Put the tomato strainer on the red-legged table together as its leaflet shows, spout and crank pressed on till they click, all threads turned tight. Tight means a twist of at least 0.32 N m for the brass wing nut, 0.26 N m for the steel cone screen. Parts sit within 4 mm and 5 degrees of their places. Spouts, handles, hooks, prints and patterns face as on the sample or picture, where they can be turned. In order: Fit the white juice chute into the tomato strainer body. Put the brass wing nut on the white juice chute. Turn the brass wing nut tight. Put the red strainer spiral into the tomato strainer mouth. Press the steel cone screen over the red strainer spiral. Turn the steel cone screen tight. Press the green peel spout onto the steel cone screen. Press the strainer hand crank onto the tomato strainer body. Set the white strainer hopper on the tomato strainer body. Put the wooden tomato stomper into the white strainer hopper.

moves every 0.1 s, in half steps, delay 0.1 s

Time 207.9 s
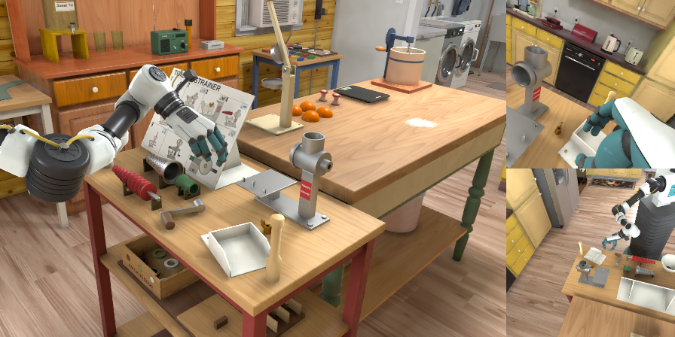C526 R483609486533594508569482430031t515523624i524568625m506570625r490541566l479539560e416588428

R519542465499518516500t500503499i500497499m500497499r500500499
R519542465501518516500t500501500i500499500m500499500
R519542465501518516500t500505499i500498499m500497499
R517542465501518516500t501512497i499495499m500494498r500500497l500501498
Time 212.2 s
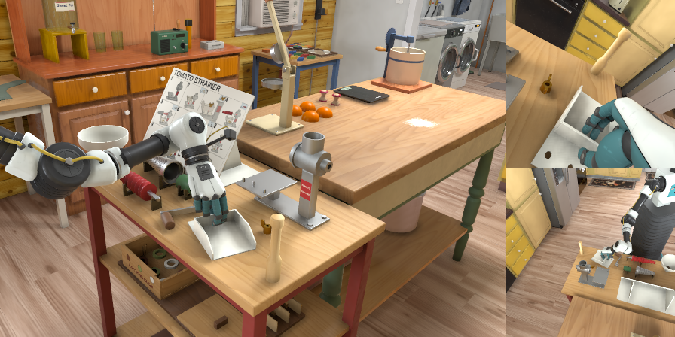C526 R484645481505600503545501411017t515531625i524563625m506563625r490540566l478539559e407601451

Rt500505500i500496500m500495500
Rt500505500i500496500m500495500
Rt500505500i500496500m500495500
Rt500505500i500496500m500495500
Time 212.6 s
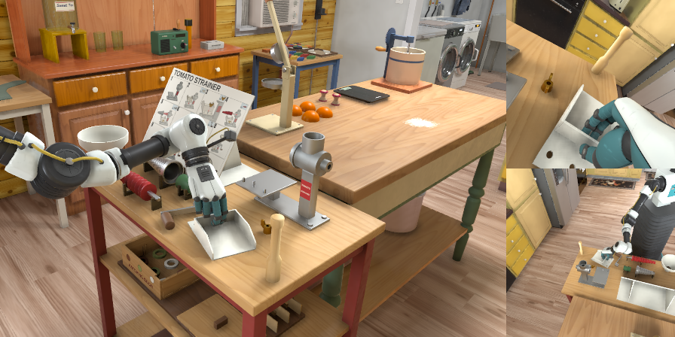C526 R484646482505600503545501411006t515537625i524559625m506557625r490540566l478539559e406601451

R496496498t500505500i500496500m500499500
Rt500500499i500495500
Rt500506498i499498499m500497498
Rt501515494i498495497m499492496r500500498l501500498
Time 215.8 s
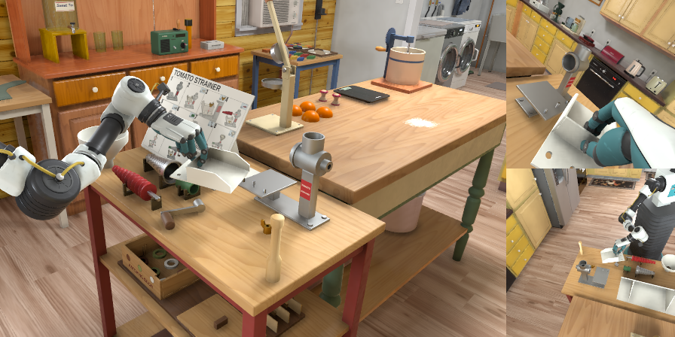C526 R470615500533594501588470463000t516542624i524556625m509555626r490543556l478541551e404606439

R478480511496486492500t502522490i497488495m496485491
R488488506498494496500
hold
hold
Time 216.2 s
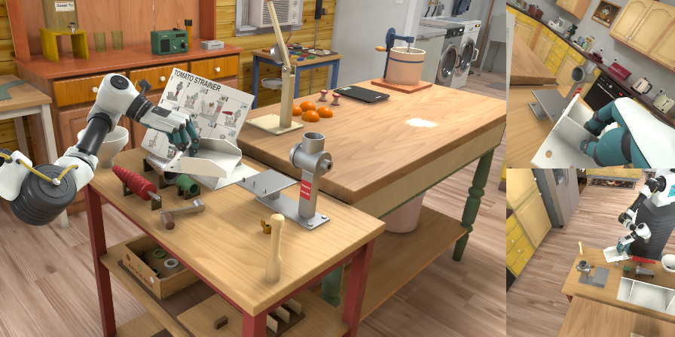C526 R466611503538592503590464474000t516542624i524556625m509554626r490543556l478541551e403608437

hold
hold
B498498502
B492494507
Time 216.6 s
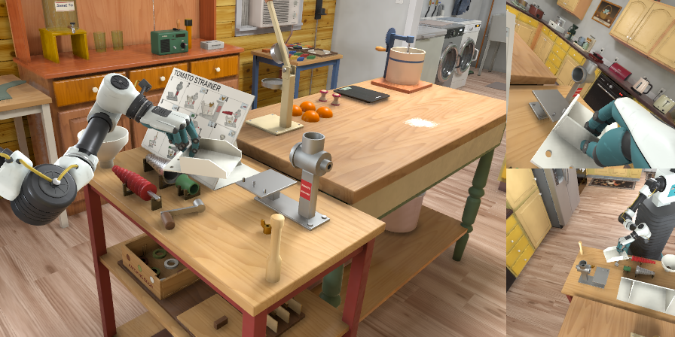C526 R466611503538593503590464474000t516542624i524556625m508554626r490543556l478541551e403608437

B484487514
B478481520
B473477524
B471476526
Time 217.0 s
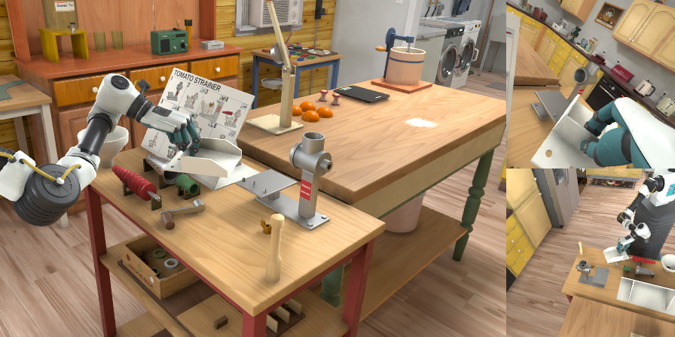C526 R467611503538592504591464478000t516542624i524556625m508554626r490543556l478541551e408607433

B472477526
B476480523
B482485517
B489491510
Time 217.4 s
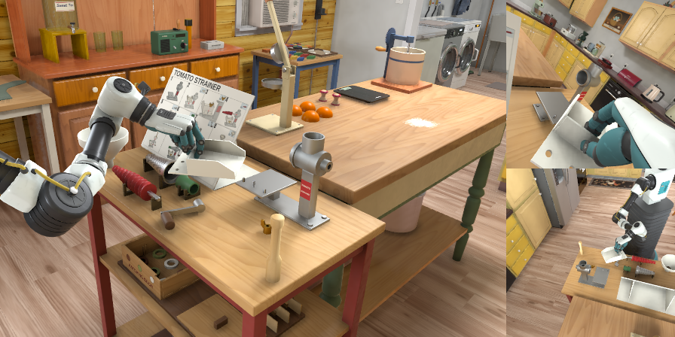C526 R469611500537593507592464485000t516542624i524556625m508554626r490543556l478541551e414608429

hold
hold
hold
hold
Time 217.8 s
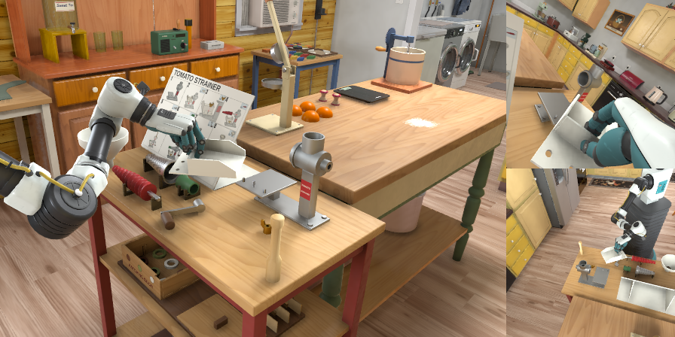C526 R469611501537593508592464486000t516542624i524556625m508554626r490543556l478541551e416608428

hold
hold
hold
hold
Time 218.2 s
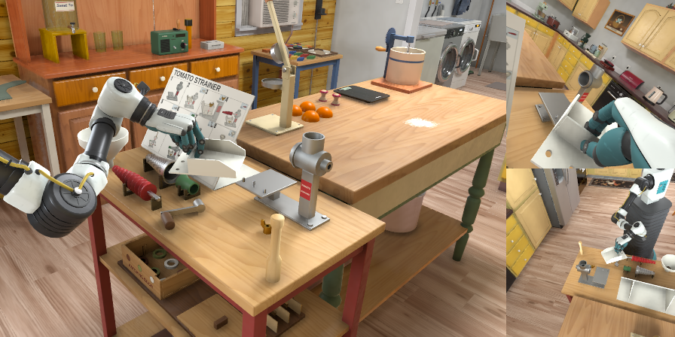C526 R469611501537593508592464486000t516542624i524556625m508554626r490543556l478541551e416607427

hold
R502496502498496500500
R508496502494490500500
R516498503488484500500
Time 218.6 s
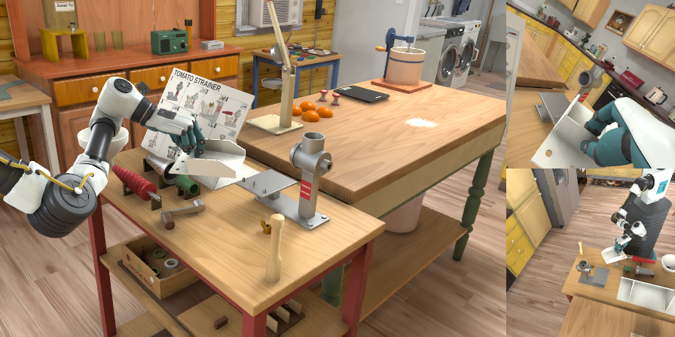C526 R469611501537593508593464487000t516542624i524556625m508554626r490543556l478541551e416607427

R522500505484476501500
R526500507482472501500t501521491m496484491
R528498507480470501500
R530498509480470501500
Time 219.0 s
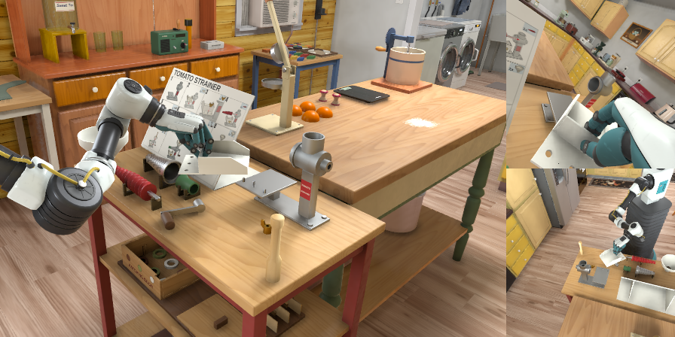C526 R474612502535594503593465506000t516541624i524556625m509554626r490543556l478541551e421602423

R532500509482468501500
R536502509484468503500
R538500509484468503500
R542500510486468505500
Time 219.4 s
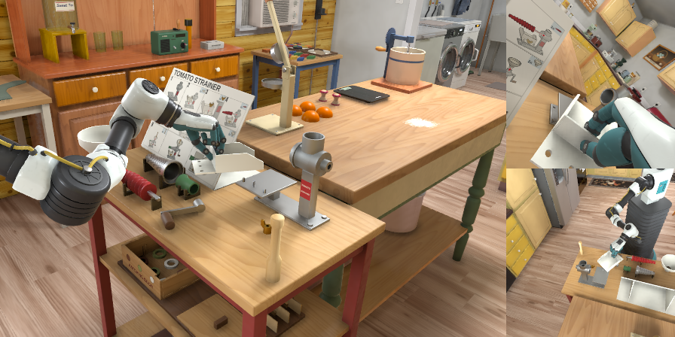C526 R482613504533594498589469533000t517541624i524556625m509554626r490543556l478541551e427593419

R546502512488466506500
R552502512494466508500
R556502512500466508500
R560502512508470508500
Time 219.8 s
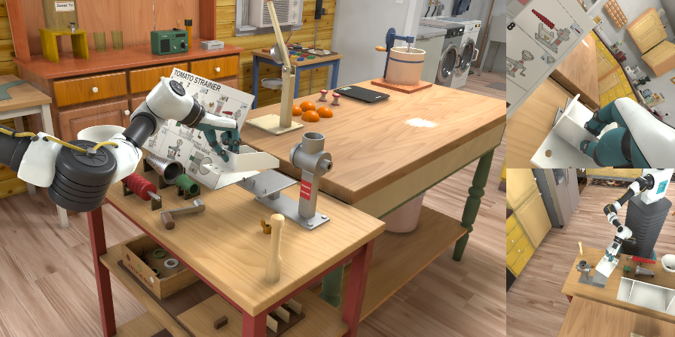C526 R492615506529596496580478556000t517541624i524556625m509554626r490543556l478541551e431585418

R564504510516472509500
R564504510524476509500
R562504508528482505500
R546510506526488503500
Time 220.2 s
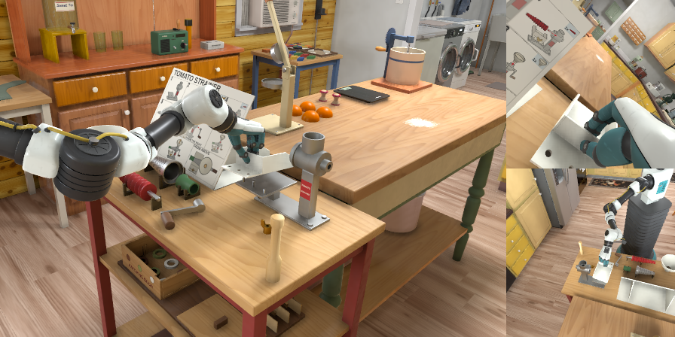C526 R506617509521597511568477570000t517541624i524556625m509554626r490543556l478541551e432582420

R528516503520494501500
R512516502510498500500
R500512500
R496504500
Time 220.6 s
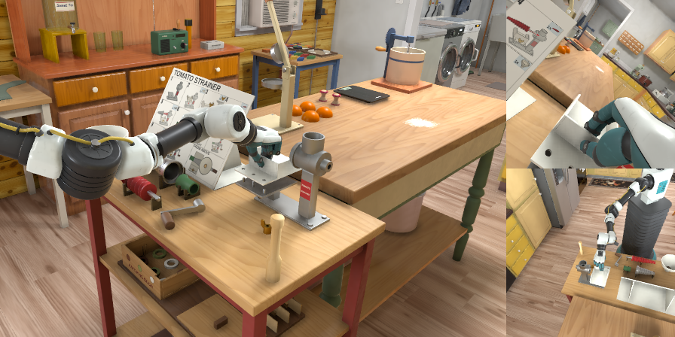C526 R513621511518595525565469570000t517541624i524556625m509554626r490543556l478541551e431584425

hold
hold
hold
R494494498502500500500
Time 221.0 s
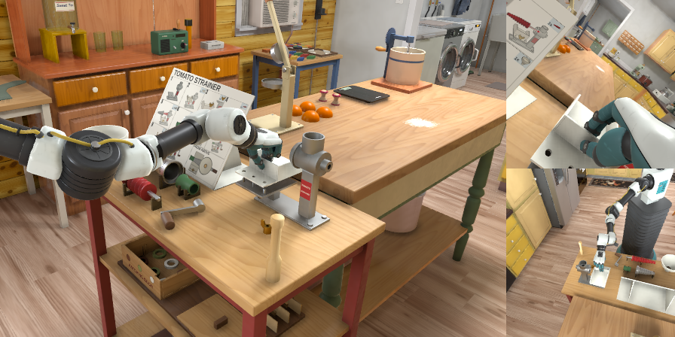C526 R514622511518595525565469570000t517541624i524556625m509554626r490543556l478541551e431585426

hold
R496498496500498500500
R496502496
R496506496500498498500
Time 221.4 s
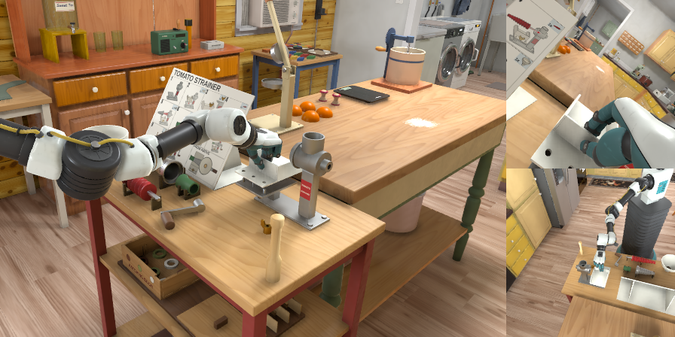C526 R513622511518595526564469570000t517541624i524556625m509554626r490543556l478541551e431585425

R496510498500498498500
R496512498
R496512498
R496512498
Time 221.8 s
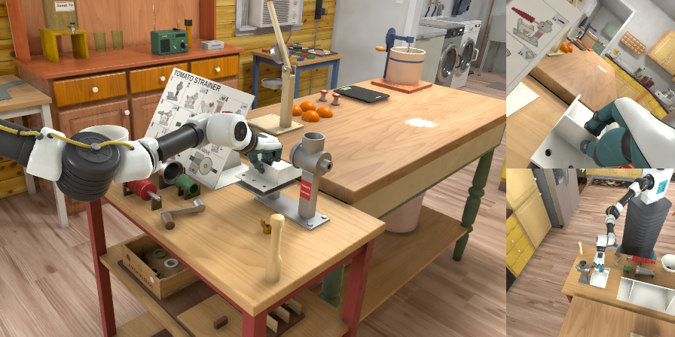C526 R514625511518595526563469571000t517541624i524556625m509554626r490543556l478541551e430586426

R494510498
R494506498
R496502496i498489495
R496498498
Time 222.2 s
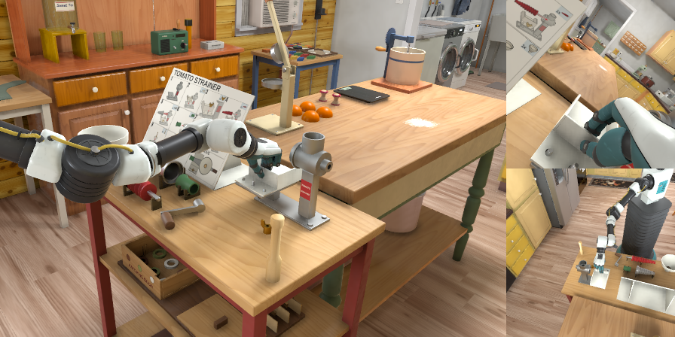C526 R514628511518595526563469571000t517541624i524556625m509554626r490543556l478541551e429588427

hold
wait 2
Rt500511496i499495498m497492495
Rt500499500i499500500m500499500
Rt500498500i500502500m501502500
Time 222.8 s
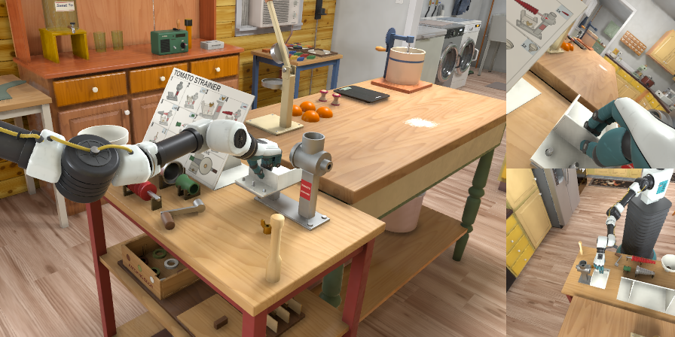C526 R514629511518595526563469571000t517541624i525556625m508554626r490543556l478541551e429588428

Rt500496500i500504500m501504500
Rt499490500i500509500m501511499r500499502l500499501
R496494498t498489500m499510499r500497503l501497503
R494484498t499494500i499502500m498505500r500498506l501498505
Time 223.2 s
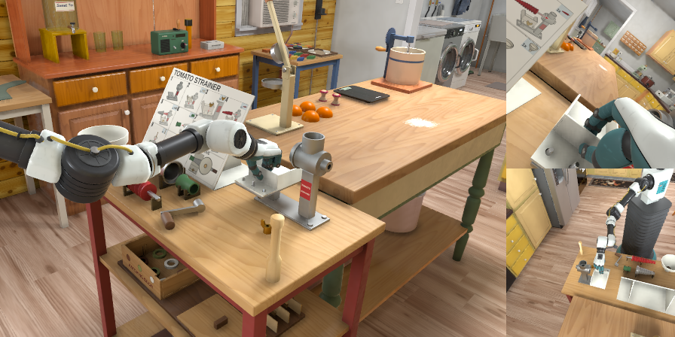C526 R514629511518595526563469571014t516534625i525563625m510562625r490542557l478541552e429588427

R494472498m497500500r500499504
R496456498r500500503
R496446498r500500502l500500502
R496450498t499500500r500500502
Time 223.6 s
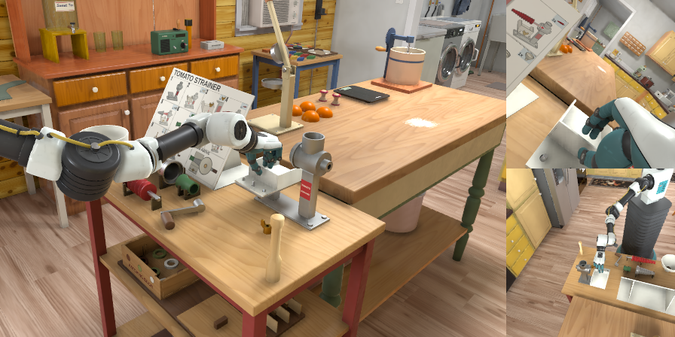C526 R514623511518595526563469571019t516530624i524563625m507564625r490540562l479539556e430586426

R496462498r500500502l500500502
R496478498r500500502
R496488498r500500502l501500502
hold
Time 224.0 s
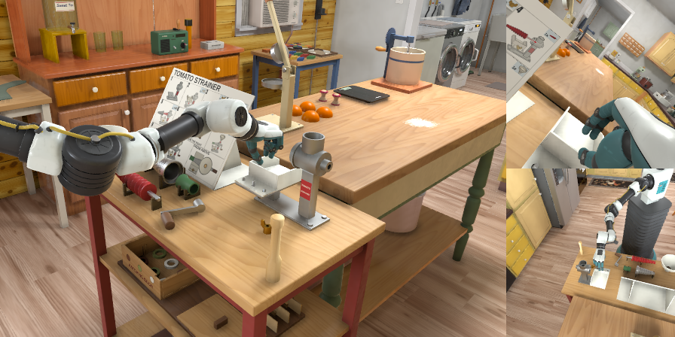C526 R514617511518595526563469571018t515530624i524563625m507564625r490540565l478539558e432582424

Rl500500501
hold
Rt500496501i500506502m499496498
Rt500483502i498520503m498485486
Rt500469501i495533500m499480468
Rt500464498i495534497m500487460
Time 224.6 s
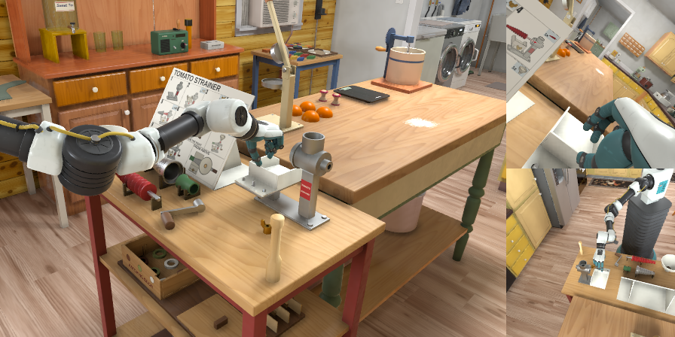C526 R514617511518595526563469571030t515520626i523577628m505553616r490540566l478539560e432582424

Rt500474496i494522495m501497468
Ri495510497m501500483
Ri497503499m501499492
hold
